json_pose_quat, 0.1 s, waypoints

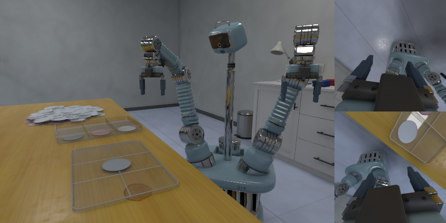R 300 -335 165, 0 0 -100, 0 -100 0, 94. L 337 274 164, 0 0 -100, 0 -100 0, 94. Camera 1265 94 296, -92 -34 -21, -34 94 -2
{"right": {"position": [0.300, -0.335, 0.165], "rotation": [0.000, -1.000, 0.000, 0.001], "gripper": 0.094}, "left": {"position": [0.337, 0.274, 0.164], "rotation": [0.000, 1.000, 0.000, 0.000], "gripper": 0.094}}

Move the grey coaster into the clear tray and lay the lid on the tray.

{"right": {"position": [0.298, -0.335, 0.165]}, "left": {"position": [0.336, 0.275, 0.164]}}
